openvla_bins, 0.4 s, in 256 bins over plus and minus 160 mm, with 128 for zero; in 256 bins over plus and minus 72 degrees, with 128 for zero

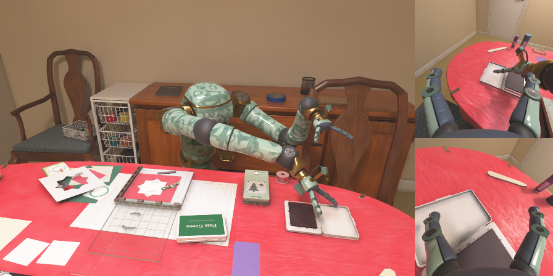R 314 183 754, 50 75 -44, -66 0 -75, 83, tips 0 -61 90, 0 60 91. L 375 6 861, 20 66 -73, -98 9 -18, 83, tips 0 58 92, 0 -57 92. Camera 547, -1 -91 -42

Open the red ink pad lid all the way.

105 119 153 151 185 141 255 128 128 128 128 128 128 152 71 128 112 125 123 255 128 128 128 128 128 128
